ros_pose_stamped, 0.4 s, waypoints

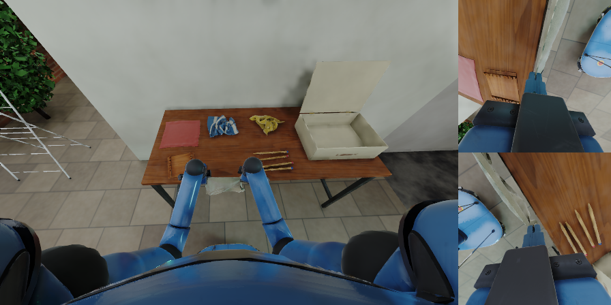R 491 -105 131, 30 4 -95, 90 -35 27, 2. L 491 112 131, 30 -3 -95, -95 -1 -30, 2. Base. Camera 104 -3 874, 60 -3 -80, -4 -100 0
right_pose: {position: {x: 0.4914, y: -0.1046, z: 0.1314}, orientation: {x: 0.811, y: 0.565, z: 0.135, w: 0.072}}
right_gripper: {position: 0.0024}
left_pose: {position: {x: 0.4914, y: 0.1118, z: 0.1314}, orientation: {x: -0.701, y: 0.696, z: -0.120, w: 0.095}}
left_gripper: {position: 0.0019}
base: {forward: 0.0000, left: 0.0000, turn_left: 0.000}

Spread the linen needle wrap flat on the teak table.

right_pose: {position: {x: 0.5344, y: -0.1051, z: 0.0828}, orientation: {x: 0.814, y: 0.568, z: 0.108, w: 0.061}}
right_gripper: {position: 0.0000}
left_pose: {position: {x: 0.5344, y: 0.1121, z: 0.0819}, orientation: {x: -0.703, y: 0.701, z: -0.093, w: 0.080}}
left_gripper: {position: 0.0005}
